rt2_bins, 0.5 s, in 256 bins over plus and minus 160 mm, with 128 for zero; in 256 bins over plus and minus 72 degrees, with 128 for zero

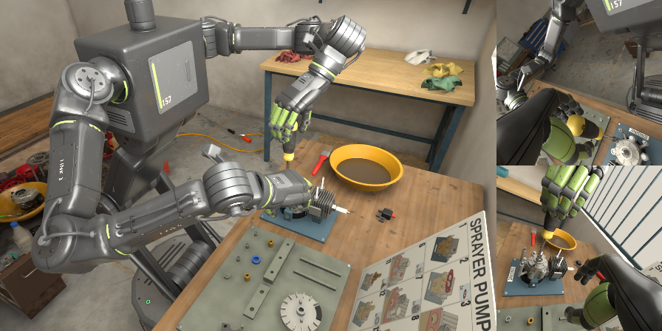R 477 -141 1013, -3 33 -94, 49 83 27, 46, tips 15 16 124, 23 77 125, 6 77 125, -10 40 66, -21 39 59. L 425 -2 1103, 1 0 -100, 58 81 1, 47, tips 16 -16 124, 21 -78 126, 4 -77 125, -12 -78 122, -27 -80 109. Base. Camera 651 -596 1476, -40 70 -60, 87 48 -2

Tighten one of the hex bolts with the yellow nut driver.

0 128 128 128 128 128 128 134 128 128 128 128 128 128 128 128 128 128 128 128 128 128 128 127 127 127 129 128 192 130 128 128 128 128 128 128 128 128 128 128 128 128 128 128 128 128 128 128
